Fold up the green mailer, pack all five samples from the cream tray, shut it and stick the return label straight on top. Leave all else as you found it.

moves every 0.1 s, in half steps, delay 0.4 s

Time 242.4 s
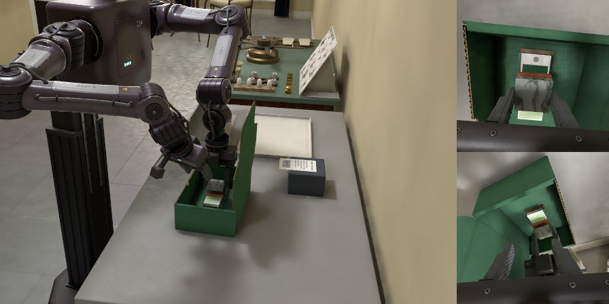C526 R485651529530581551416498554055e391579482 L495679561500600500598500480049e504572624

hold
hold
hold
hold
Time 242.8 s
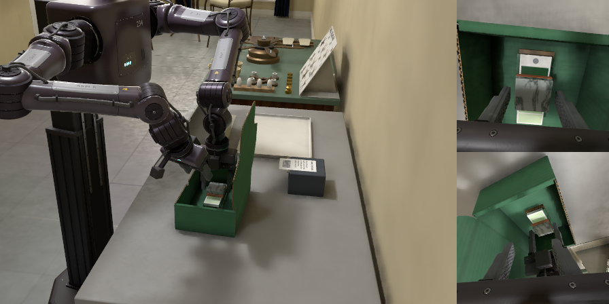C526 R485651529530581551416498554055e391579482 L495681561500600500598500480064e504573624

hold
L498498504
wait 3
R502492496500498500480 L500474504
R503484490502496498500 L499446508500500500490
R505474486502492498500 L500426524496500500500
R507470481502490498500 L502420546490500501500e524448568
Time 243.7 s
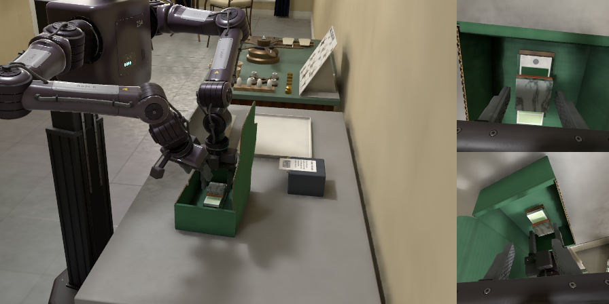C526 R485651529530581551416498554055e391579482 L495680561500600500598500480064e504573625

R510464477504490498500 L504432572484500503500e531454606
R512462473504488498500 L505450590480500506500e531474638
R516460471504488498500 L508460596476500506500e518484651
R518460470504488498500 L514464595476500506500
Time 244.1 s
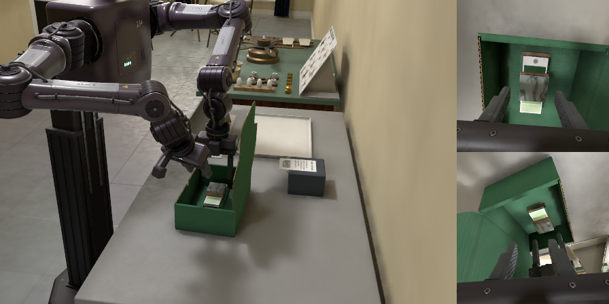C526 R486647526529580553414498550038e391579482 L496668564500600497598500480062e506567630

R519462468504486498500 L529466590474500506500
R524464470506486498500 L549470578474500506500
R528468472506486498500 L571476562474500506500
R534474473504486498500e567472509 L588482545474500506500
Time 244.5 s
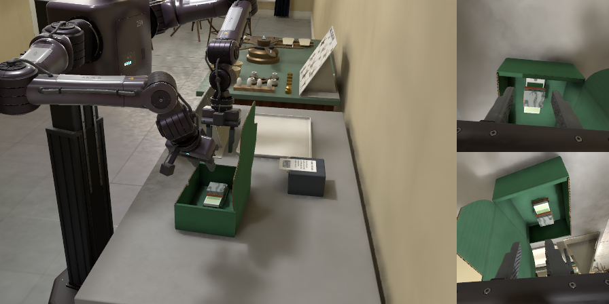C526 R489639520526577558409498542035e395577482 L497657583497598482598500480054e512559659

R540482479504486498500e575468514 L599488530474500506500
R543490484504486498500e580470518 L601490512474500506500
R538500493504488498500e572474522 L593484478474500506500
R534504497504492496500e558476523 L576478450472500504500
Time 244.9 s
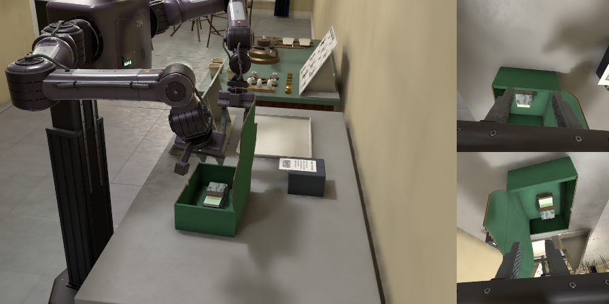C526 R495632513521574564405498532035e405575482 L510651598492592463598500480054e506562692

R524506498502494498500e550486520 L545480440478498504500
R516504501500496498500e538490517 L518484446484498503500
R506500502500498498500 L503490468
L499494490
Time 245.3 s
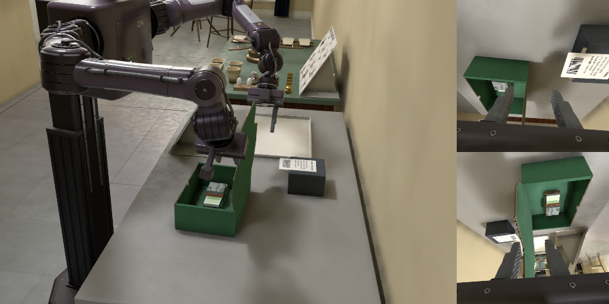C526 R504630510515572568403499523035e420568485 L532648597488583445598501480054e503566699

R496498504500500500500
R498500504
hold
R498502504500500500494
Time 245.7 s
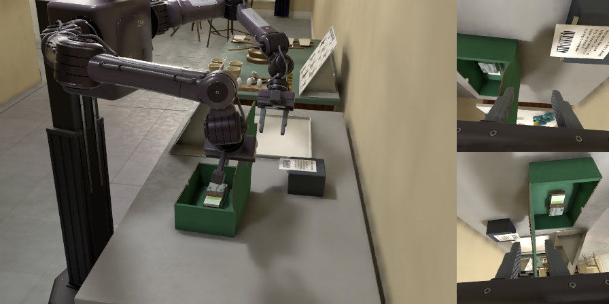C526 R508631509514571569402500520035e426566488 L536646588487577437598501480054e506568694

R500518520
R503536536
R504544544500502500500
R506544548
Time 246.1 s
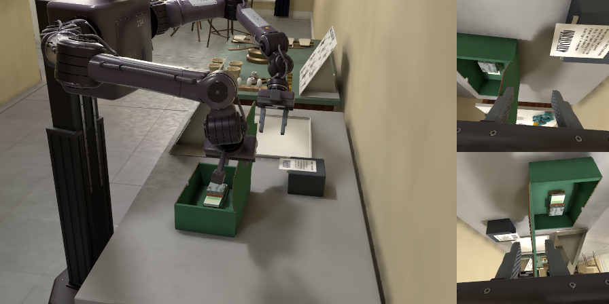C526 R508631509514571569402500520035e426566488 L536646588487577437598501480054e506568694

R506542546500502500500
R503536538e508520501
R500522522e506508504
R499506508
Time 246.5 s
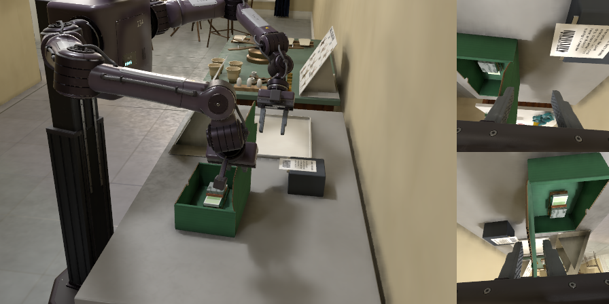C526 R509640517514571569402500520029e425570487 L536646588487577437598501480054e506568694

hold
R498498500500500500472
R498498502
hold
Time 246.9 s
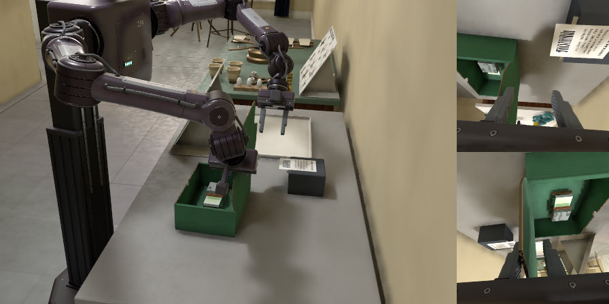C526 R510646523515571569402500521029e425575487 L536646588487577437598501480054e506568694

hold
hold
hold
L494500500
L482500501498502498500
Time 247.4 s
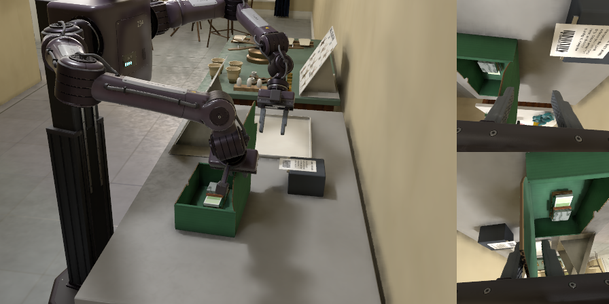C526 R510646523515571569402500521018e426575487 L536646588487577437598501480054e506568694

L470500502
L462498501496502500500
L458498497496502500500
L455500490494500500500e496502506
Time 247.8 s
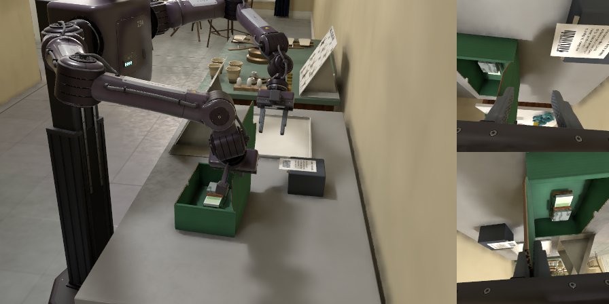C526 R510646523515571569402500521003e425575487 L536646588487577437598500480054e506568694

R498498500500502500500 L452500482494500502500
L456498474494500502500
L461498467494500500500
L467498461494500500500
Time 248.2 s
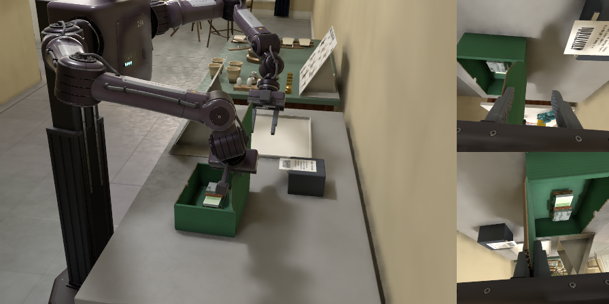C526 R510646523514571569402500520003e426575487 L528646588487575435598499479054e504569697

L472498456494500502492
L479498460
L485498465498500500482
L493500466
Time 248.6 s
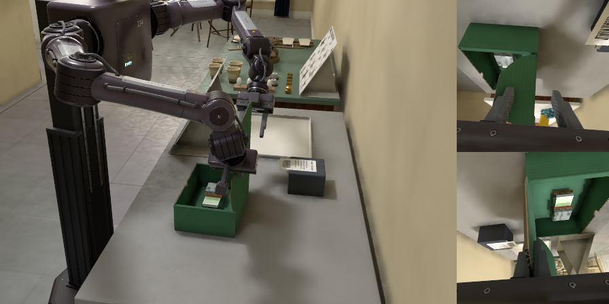C526 R510646523514571569402500520003e426574487 L519646582486572432598500479054e504570697

L500498470498500500485
L506498475
R500498506 L505498482500502500488e510496473
L511498489500506500500e510492477
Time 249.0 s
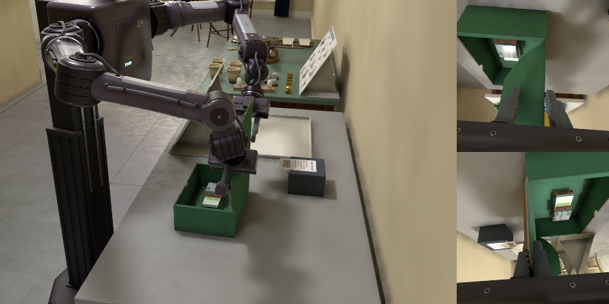C526 R510646523514571569402500521003e426574487 L515646573485571431598500479037e507571692

L513498493500510500500
hold
L504500502
L502498504498500498500
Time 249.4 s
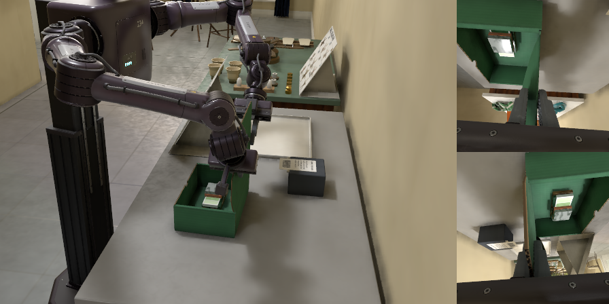C526 R510646523514571569402500520003e426574487 L517646569484571431598500478014e509571687

R496498504500500500523 L500498504498500498493
L500498502500500500493
L500498502500500500493
hold
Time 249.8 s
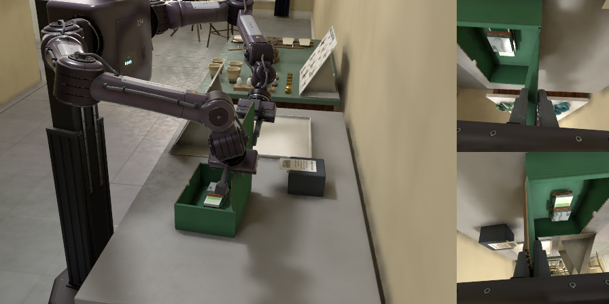C526 R510646523515571569402500522003e425574487 L519646568482571432597500474013e510571684

R498498502
hold
hold
hold
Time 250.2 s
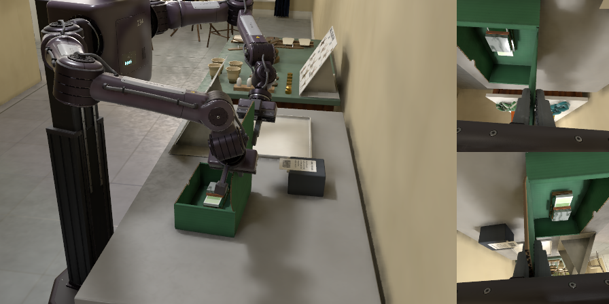C526 R510646523515571569402499522011e425574487 L519646568482571432597500474007e510571684

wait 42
R498498496500500500510
R491498469498500500500
R487498437496500500500
R483498417496500500500
R483498413496498500528
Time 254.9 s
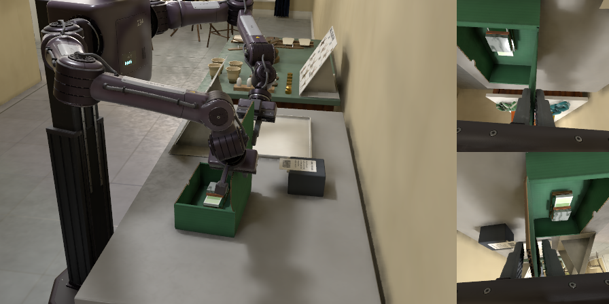C526 R510646523515571569402500522026e425574487 L519646568482571432597500474007e510571684

R487500413496498500500
R499500420
R536498449500502500500e591504559
R567496485502502500500e598522570
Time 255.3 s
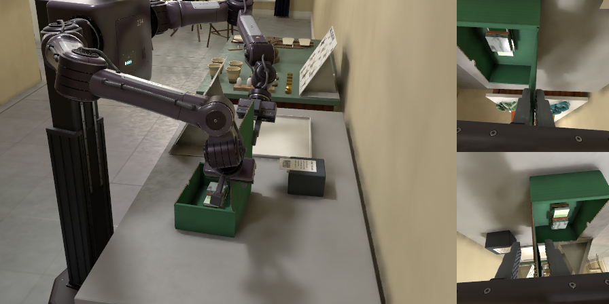C526 R507646508515572568402500521042e426572488 L519646568482571432597500474007e510571684

R554496526496498502500e564514551
R528496548488498503500e521498516
R507498538488500501500e500498502
hold
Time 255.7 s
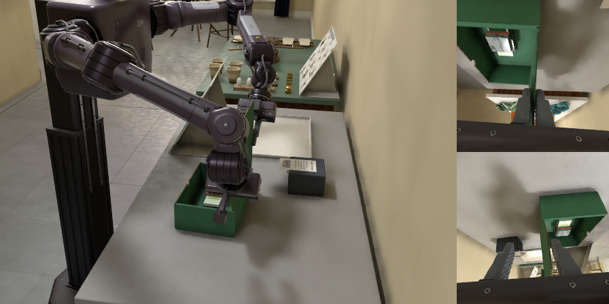C526 R510646493515573567402500522054e439569495 L519646568482571432597500474007e510571685

hold
hold
hold
R496498504
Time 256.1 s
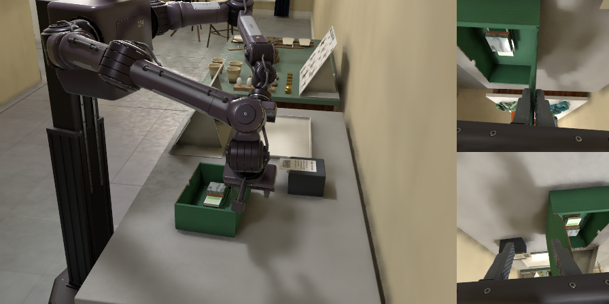C526 R518646499513577563402500521054e446570500 L519646568482571431597500474007e510571685

R485498507
R465496513502500500500e461492467
R453496518
R456498522504500498500
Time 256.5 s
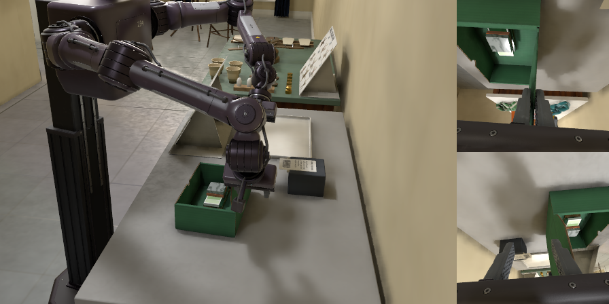C526 R518646499513577563402500521054e446570500 L519646568482571432597500474007e510571685

R460500527506500500500
R463500535506500500500
R469500543506500500500
R476500546506500500500
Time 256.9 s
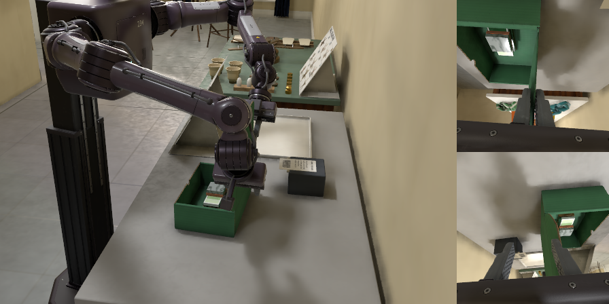C526 R512646501514576564402500521054e437569493 L519646568482571432597500474007e510571685

R482498552506500500500
R490498555506500498500
R498498552506500498492
R500498546
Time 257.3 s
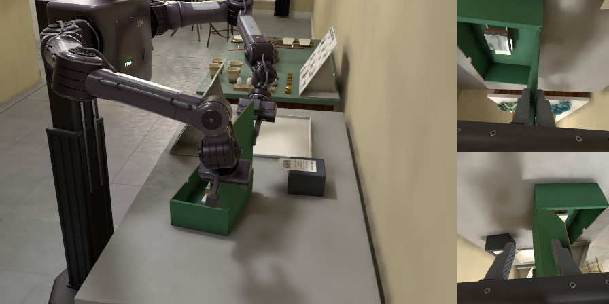C526 R505646508514573567402500521054e425571487 L519646568481571432596500473008e510571685

R503498540502502500482
R511498533
R514498527500500500468
R518498519
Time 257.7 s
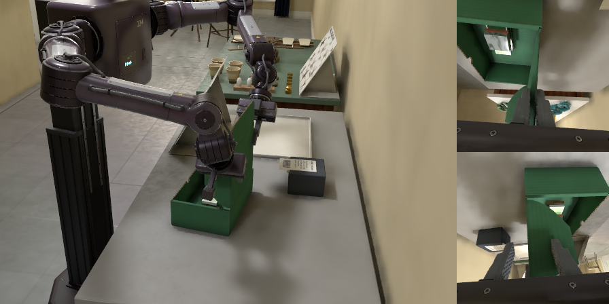C526 R503646518515571569402500521054e419574485 L519646568481571432596500473007e510571685

R517498513500496500490
R516498505500492500491
R514498501500492500500
R506498500500496500497
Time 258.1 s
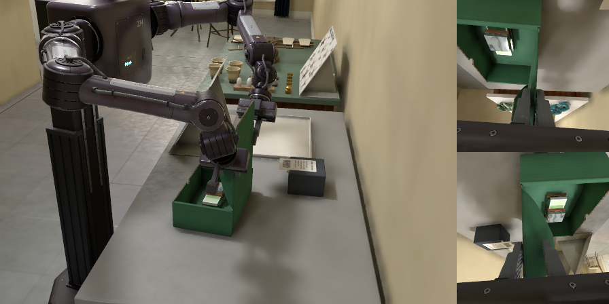C526 R505646524515571569402500521024e420576485 L519646568481571432596500473007e510571685

R500498500
hold
R498498500500500500494
R498498502500500500494
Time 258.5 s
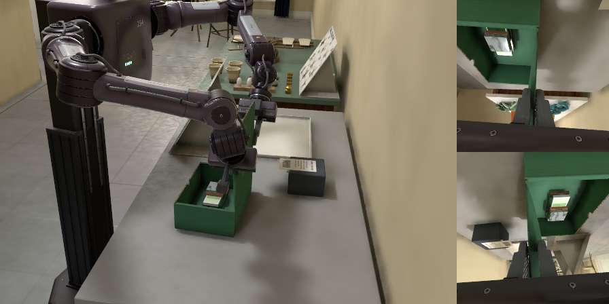C526 R509646525511571570401500516012e426575488 L520646568482571432597500474007e510571685

hold
hold
hold
hold
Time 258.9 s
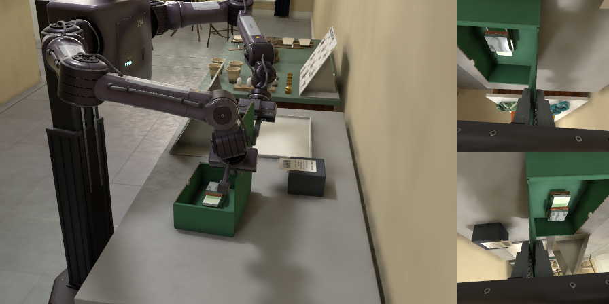C526 R509646525511571570401499516007e427575488 L519646568482571432597500474007e510571685

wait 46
R494498498500508500515
R487498493500514500527
R481498486500510500500
R478500478500504500531
R481500469
R483498465
